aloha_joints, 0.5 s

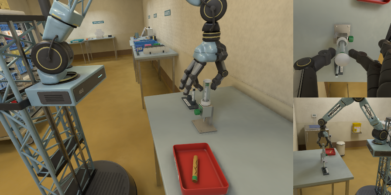R joints -19 32 -25 105 18 47 153, 700 0 201, 0 0 -100, -98 -22 0, 30, tips 0 -27 176, 30 95 176, 0 26 178, -30 95 176. Torso joints 567. Camera 564 -643 462, -16 89 -43, 99 14 -8
[-0.340, 0.550, -0.443, 1.837, 0.314, 0.825, 2.662, 0.20, 0.000, -0.027, 0.176, 0.030, 0.095, 0.176, 0.000, 0.026, 0.178, -0.030, 0.095, 0.176, 0.567]

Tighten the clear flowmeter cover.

[-0.236, 0.530, -0.304, 1.835, 0.209, 0.811, 2.149, 0.27, 0.000, -0.032, 0.176, 0.030, 0.121, 0.161, 0.000, 0.031, 0.178, -0.030, 0.115, 0.165, 0.567]
